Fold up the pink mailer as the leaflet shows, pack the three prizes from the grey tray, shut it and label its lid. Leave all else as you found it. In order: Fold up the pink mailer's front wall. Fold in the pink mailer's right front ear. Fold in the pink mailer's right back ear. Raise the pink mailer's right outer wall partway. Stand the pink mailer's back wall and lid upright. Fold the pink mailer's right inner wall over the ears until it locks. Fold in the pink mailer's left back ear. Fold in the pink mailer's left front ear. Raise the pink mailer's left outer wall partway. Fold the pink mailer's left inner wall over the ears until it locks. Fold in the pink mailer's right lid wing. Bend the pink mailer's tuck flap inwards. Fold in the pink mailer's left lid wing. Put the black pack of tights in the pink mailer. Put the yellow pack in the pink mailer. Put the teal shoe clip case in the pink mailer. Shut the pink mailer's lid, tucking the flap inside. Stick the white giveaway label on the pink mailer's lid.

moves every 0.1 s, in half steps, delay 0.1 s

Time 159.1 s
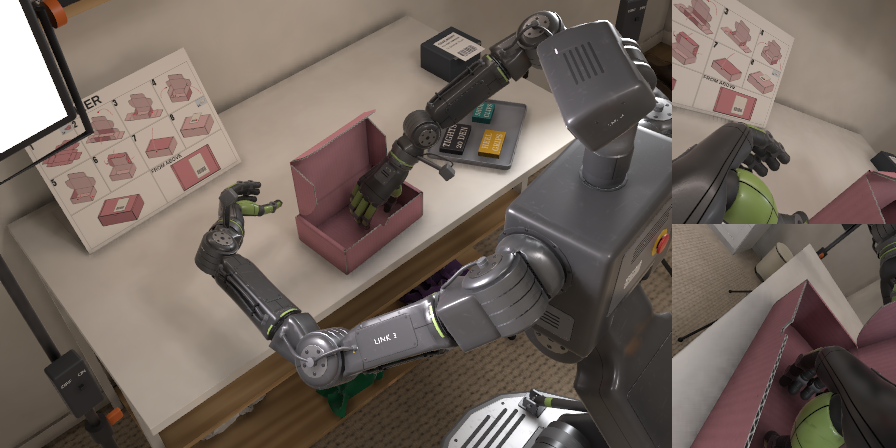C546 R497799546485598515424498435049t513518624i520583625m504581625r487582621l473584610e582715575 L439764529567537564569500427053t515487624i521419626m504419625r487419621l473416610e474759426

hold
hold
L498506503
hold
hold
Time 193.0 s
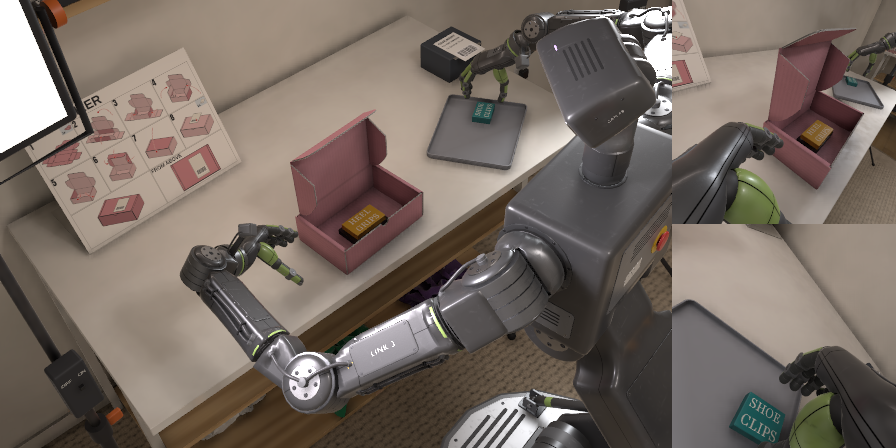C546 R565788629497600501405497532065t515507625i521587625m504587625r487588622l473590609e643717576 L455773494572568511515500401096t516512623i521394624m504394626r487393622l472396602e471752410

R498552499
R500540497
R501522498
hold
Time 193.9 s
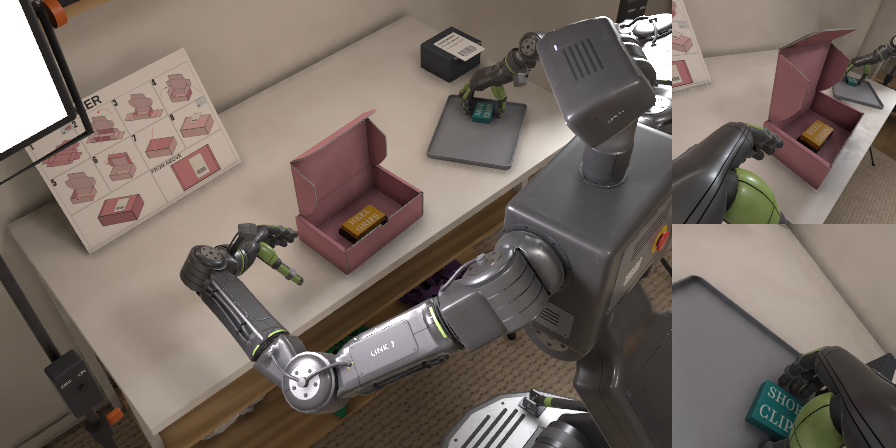C546 R565798630497600501405497532055t515511625i521581625m504581625r487582622l473584610e639722577 L455773494572568511515500401096t516512623i521394624m504394626r487393622l472396602e471752410

Rt500510500i500495500m500495500r500495500l500496500
R501502498500500500500t500499500i500499500m500499500r500494500l500495500
Rt501504499i500498499m500500499r500499500l500495500
Rt501508498i499495499m500498499r500498499
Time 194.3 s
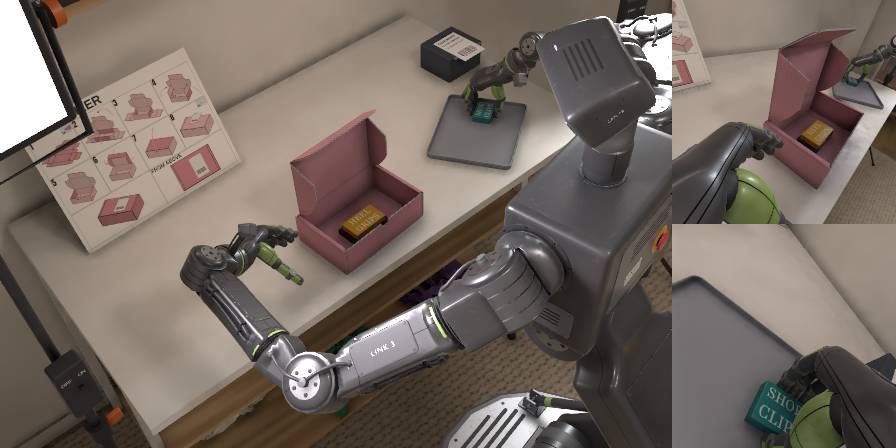C546 R565798630497600501405497532042t515516625i521573626m504573626r487572622l473574609e639722577 L455773494572568511515500401096t516512623i521394624m504394626r487393622l472396602e471752410

Rt501513498i499494499m500497499r500498499
Rt500511498i500495499r500498499
Rt500513498i500493499m500495499r500499500l500498500
hold
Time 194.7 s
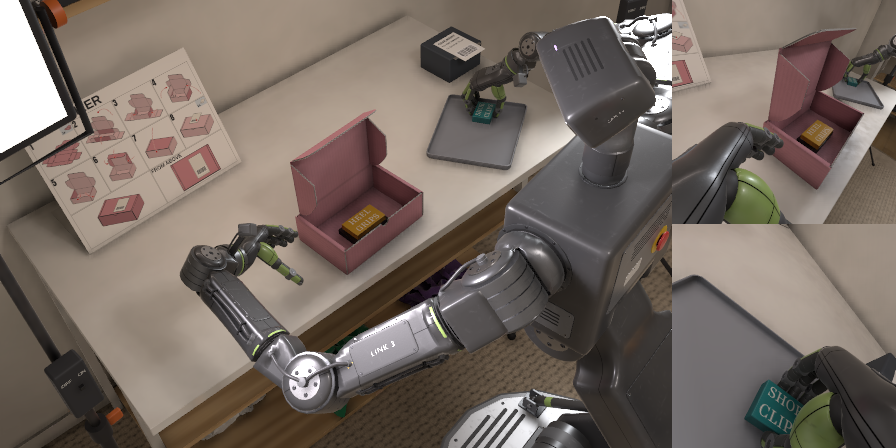C546 R565798630497600501405497532040t515517624i521572625m504572625r487572622l473569610e639722577 L455773494572568511515500401096t516512623i521394624m504394626r487393622l472396602e471752410

Rt499512498
R501500498m501496499
R501460498
R500406497
R484396471500506500500
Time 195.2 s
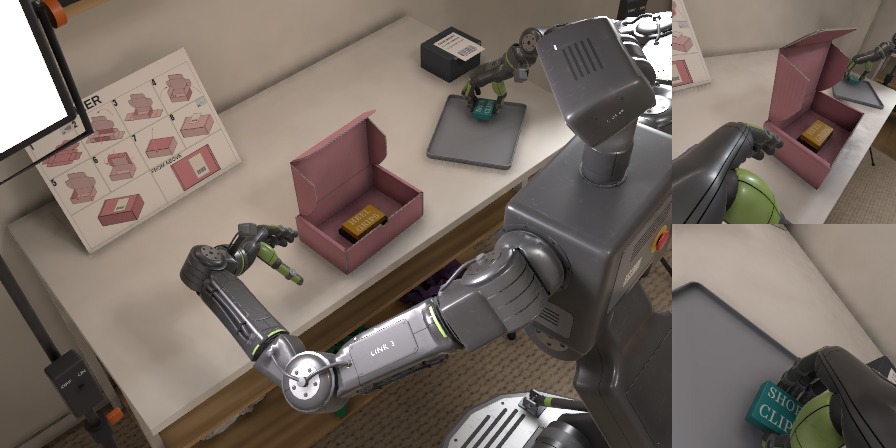C546 R565792630497600501405497532040t515517624i521572625m504572625r487572622l473568610e640721576 L455773494572568511515500401096t516512623i521394624m504394626r487393622l472396602e471752410

R462426430500514500500
R447458401500520500500e518476493 Le498500499
R441478389500522500500
R437488386500524500500
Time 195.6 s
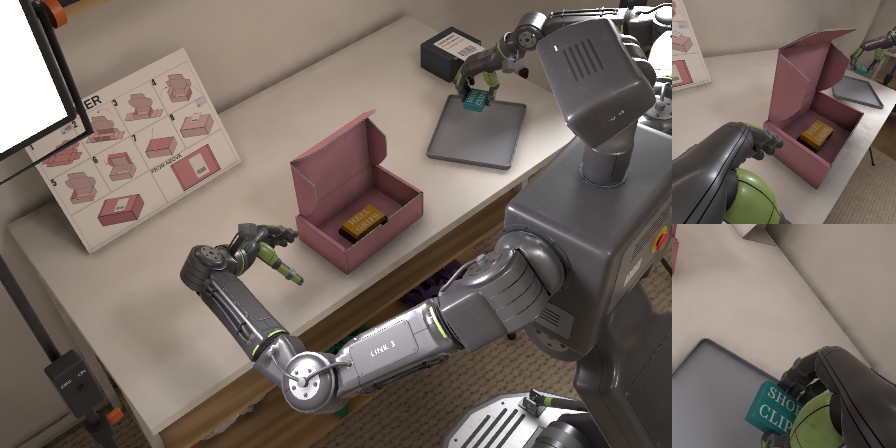C546 R556778613497600502409497542040t515517624i521572625m504572625r487572622l473568610e646714574 L455773494572568511515500401096t516512623i521394624m504394626r487393622l472396602e471752409

R435490382499524502500
R435488382499524502500
R437488384497524500500e425488524
R435490382497524500500e404486526
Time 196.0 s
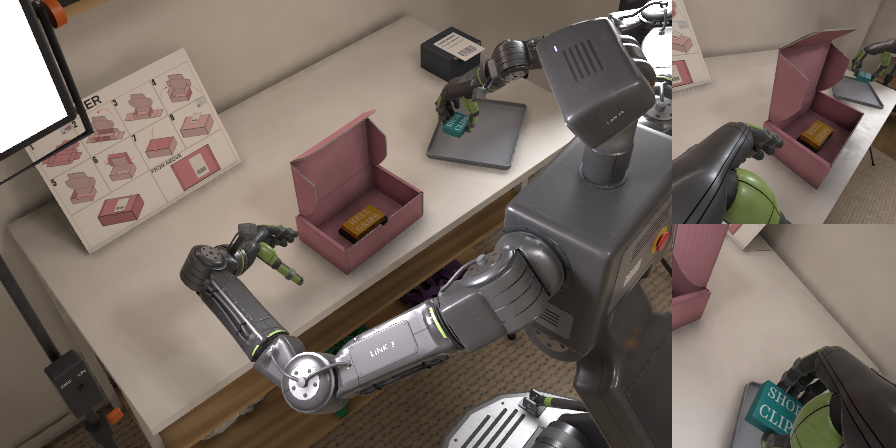C546 R542775588498600502418497558040t515517624i521572625m504572625r487572622l473568610e640713577 L455773494572568511515500401096t516512623i521394624m504394626r487393622l472396602e471752409

R435490382499522502500e389490522
R446492395499520502500e390494513
R458492416500518500500e401492506
R475494449
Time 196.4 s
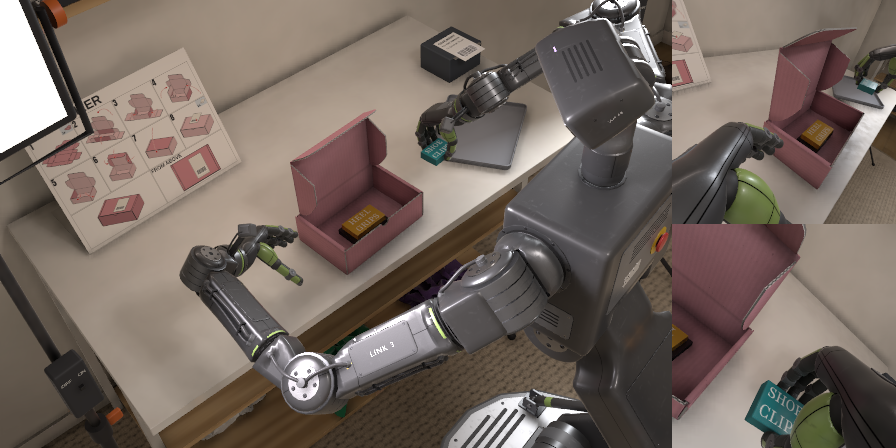C546 R529773565498600503428497570040t515517624i521572625m504572625r487572622l473568610e617711581 L455773494572568511515500401096t516512623i521394624m504394626r487393622l472396602e471752409

R490500480
R501504498497502500500
R503500500
R503500500500500500500
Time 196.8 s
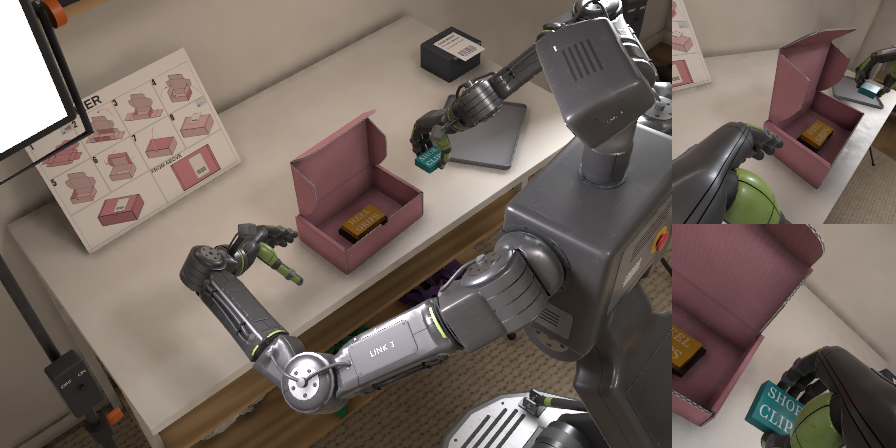C546 R527772560498600502431497572040t515517624i521572625m504572625r487572622l473568610e609710581 L455773494572568511515500401096t516512623i521394624m504394626r487393622l472396602e471752409

hold
hold
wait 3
R471502469
R441502439
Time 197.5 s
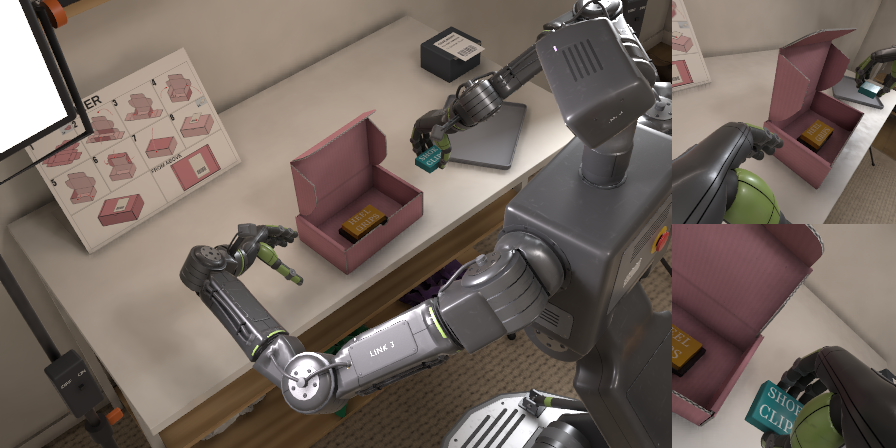C546 R526772560498600502431497572040t515517624i521572625m504572625r487572622l473568610e609710581 L455773494572568511515500401096t516512623i521394624m504394626r487393622l472396602e471752409

R426502425e388498479
R426502428e391496469
R431502429e401502466
R432502434499500502500e407506458
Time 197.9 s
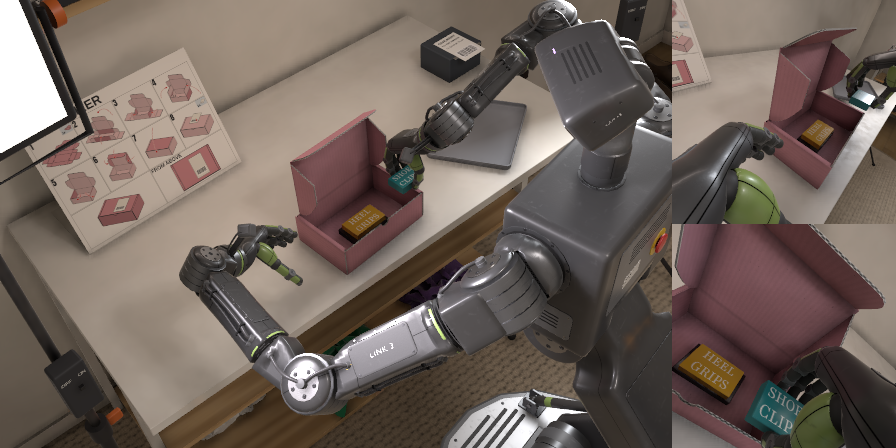C546 R510773545498600503431497572040t515517624i521572625m504572625r487572622l473568610e587710577 L455773494572568511515500401096t516512623i521394624m504394626r487393622l472396602e471752409

R424506458
R422520484
R431536506
R449558515
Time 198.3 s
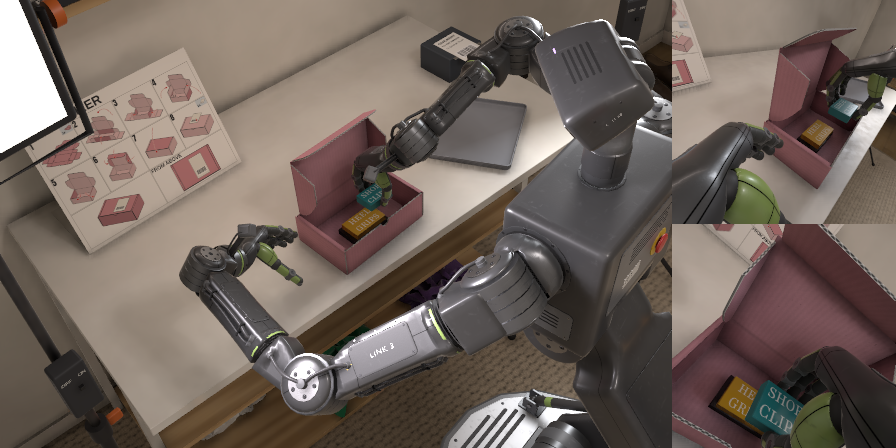C546 R493775537498600502431497572040t515517624i521572625m504572625r487572622l473568610e569712568 L455773494572568511515500401096t516512623i521394624m504394626r487393622l472396602e471752409

R475564514
R495560506e493532492
R503548502m499496499r501498499e496522495
R503534500e498516496
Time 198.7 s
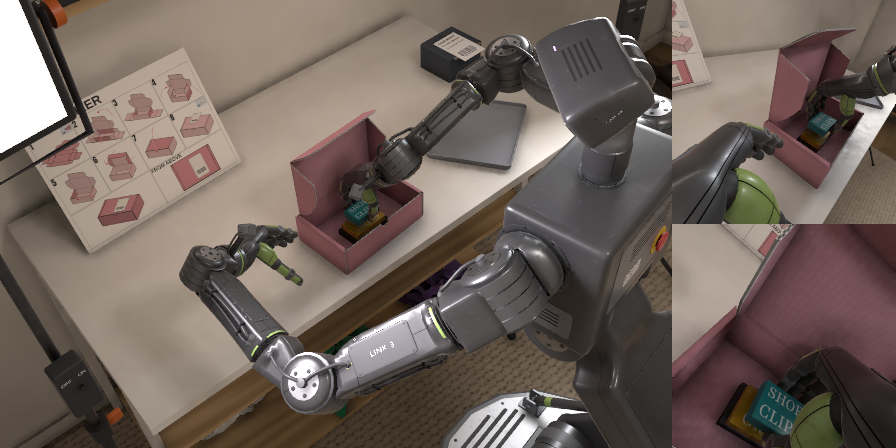C546 R488788540498600502431497572040t515517624i521572625m504572625r487572622l473568610e565720565 L455772494572568511515500401096t516512623i521394624m504394626r487393622l472396602e471752409

R504522501
hold
hold
hold
hold
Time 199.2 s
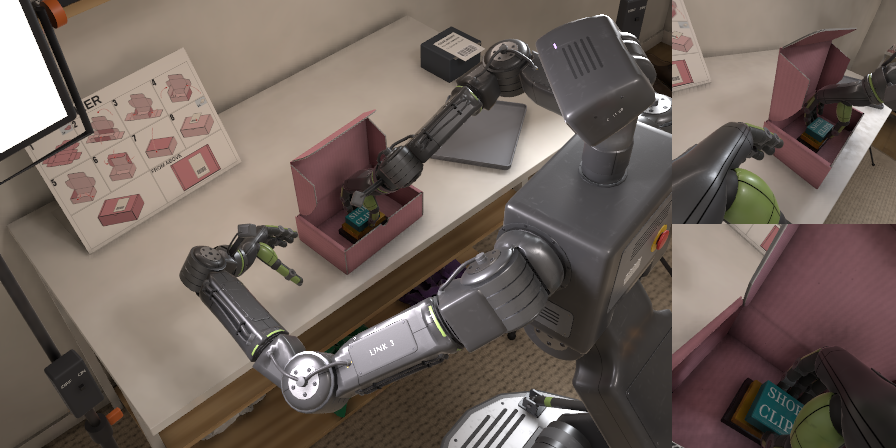C546 R488791540498600502431497572040t515517624i521572625m503572625r488572621l473568610e565722565 L455773494572568511515500401096t516512623i521394624m504394626r487393622l472396602e471751409

hold
Rt499508499i500496499m500498499r500499500
Rt500502500i500499500m500499500r500499500
Rt500499500i500502500m500502500r500502500l500502500
Rt500497500i500504500m500504500r500504500l500504500
Rt500494500i500508500m500509500r500507500l500509500
Rt500494500i500508500r500508500l500513500
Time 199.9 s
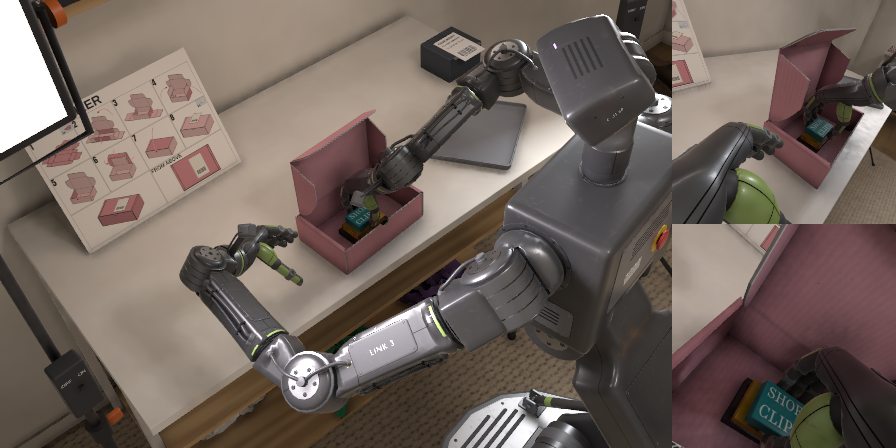C546 R488791540498600502431497572046t515514624i521575625m503575625r488575621l473571610e565722565 L455773494572568511515500401096t516512623i521394624m504394626r487393622l472396602e471751409

Rt500498500i500505500m501505500l500511500
hold
R501486498
R503436500
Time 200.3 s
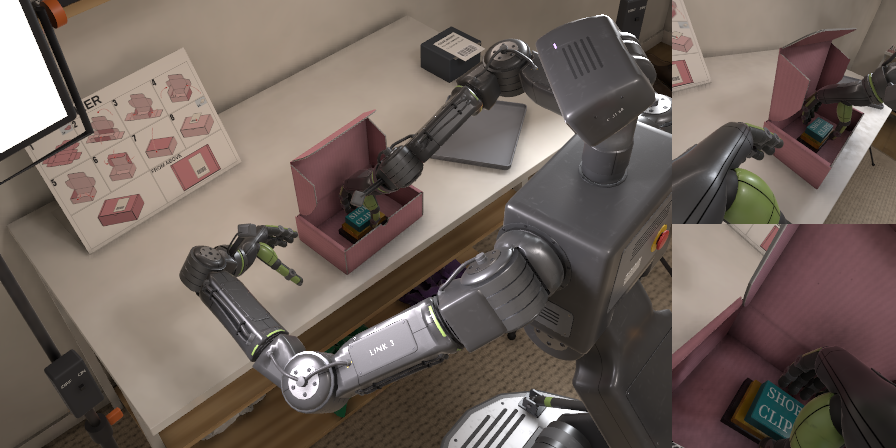C546 R488791540498600502431497572056t515511624i521582625m504582625r488582621l473584610e565722565 L455773494572568511515500401096t516512623i521394624m504394626r487393622l472396602e471751409

R515400494t501503500i500499500r500497500l500496500e509442512
R550416470t501511500i500495500m500498500e518448516
R570436450497500498500t500502500i500499500m500499500r500497500e519462511
R543420449488500499500t500511499i500494500m500496500e511458506
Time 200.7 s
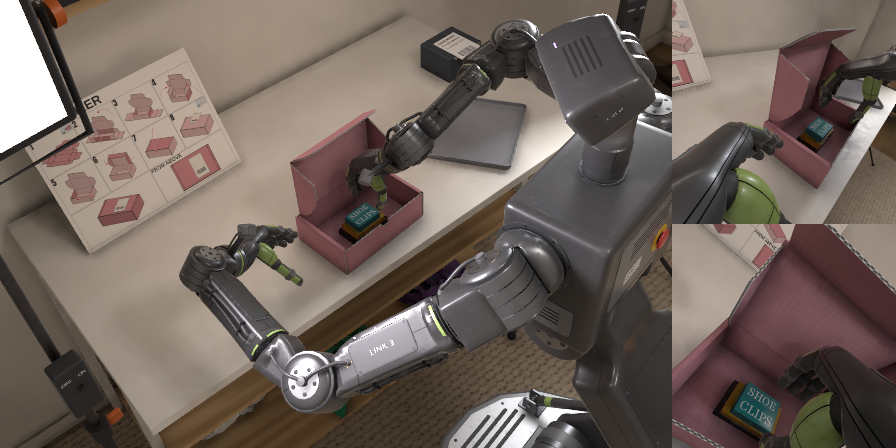C546 R495773535498600502431497572048t515517624i521579626m504581625r488579621l473580610e567713567 L455772494572568511515500401096t516512623i521394624m504394626r487393622l472396602e471751409

R505400456484500498500t500498500i500499500m500497500e496452492
R478382466484500498500t500498500e488440483
R465388479487500498500
R448392503491500498500
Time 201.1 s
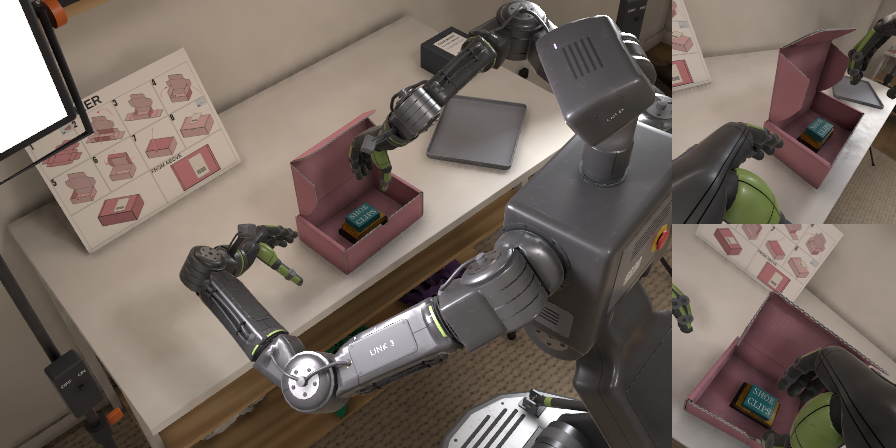C546 R494751526498600492431505572045t515517624i521577626m504578625r488578621l473580610e568703566 L455773494572568511515500401096t516512623i521394624m504394626r487393622l472396602e471751409

R432404524496500499500
R421418539497500500500
R416440550496500502500
R412484564490502503500
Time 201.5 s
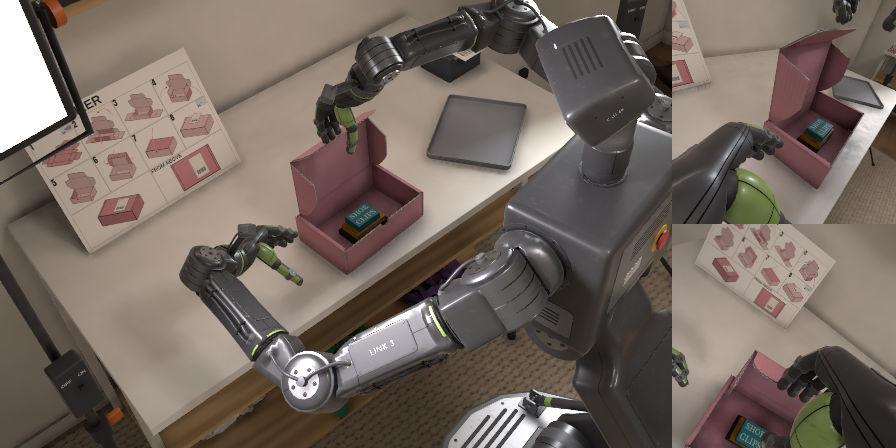C546 R478730532499599488431508572046t515516624i521578626m504578625r488578621l473580610e562694560 L455773494572568511515500401096t516512623i521394624m504394626r487393622l472396602e471751409

R414520573486502502500e461524469
R428534566488502503500e463528470
R449528549490502503500e471522471
R477516525
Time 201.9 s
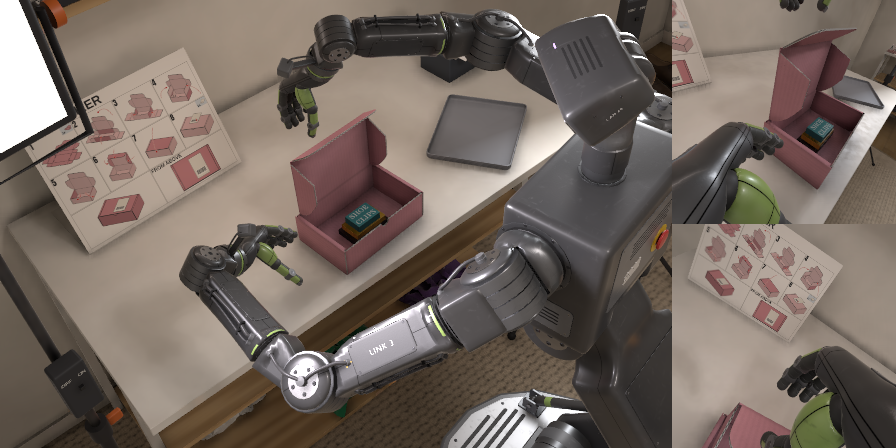C546 R461733545499598478431515571046t515516624i521578626m504578625r488578621l473580610e554697552 L454773494572568511515500401096t516512623i521394624m504394626r487393622l472396602e471751409

R496508509
R502504501
hold
R503502500 Li500499500
Lt518491502i501492497m500496499r500499500
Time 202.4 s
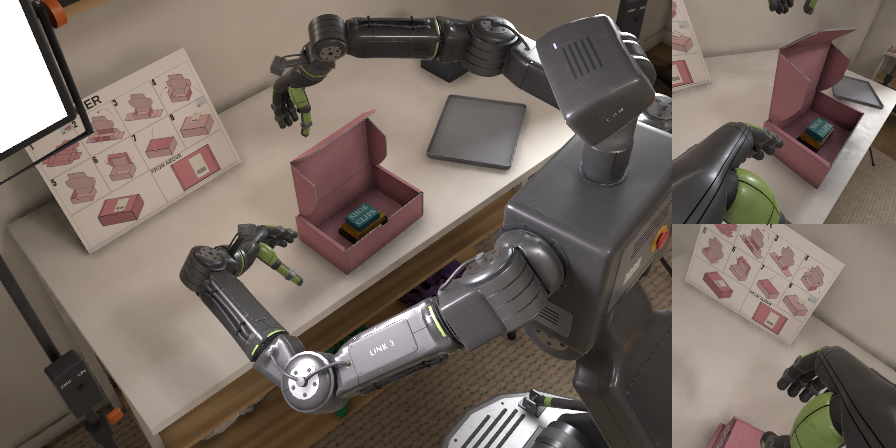C546 R458734547498597477432515571046t515516624i521578626m504578625r488578621l473580610e551699550 L455773494572568511515500401096t516512623i521394624m504394626r487393622l472396602e471751409

Lt548460496i502484492m500483496r499491497l499498499
Lt558430478i504471480m500469489r498479490l495492495
Lt535412459i505473479m500466485r496473484l491486489
Lt493420454m500476486r496475482l490486487
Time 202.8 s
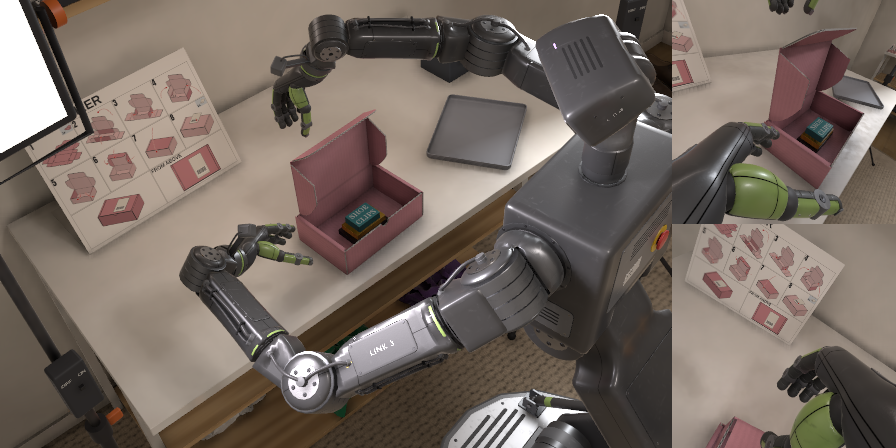C546 R459734547498597477432515571046t515516624i521578626m504578625r488578621l473580610e551699550 L455773494572568511515500401085t564476619i523377615m504376621r486383618l470393601e471751409

Lt477451471m501486489r498486489
Lt481480489i501496496m501493493r499493494
Lt494499502i501502502m500507506r500501500
Lt495508511i502512511m500558522r502532518l500509507
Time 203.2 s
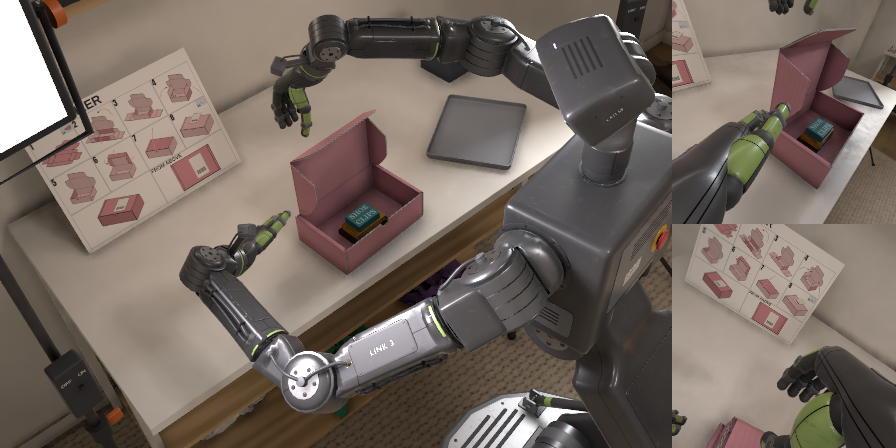C546 R459734547498597477432515571046t515516624i521578626m504578625r488578621l473580610e551699550 L455773494572568511515500401029t559398575i527359599m505349605r483358601l461381590e471751409

Lt490515516i502526519m500601497r505584509l507549515
Lt481519514m501593453r507598466l515578490
Lt479516511i501514508m505548439r505564440l515566458
Lt487508503i500507504l513529453
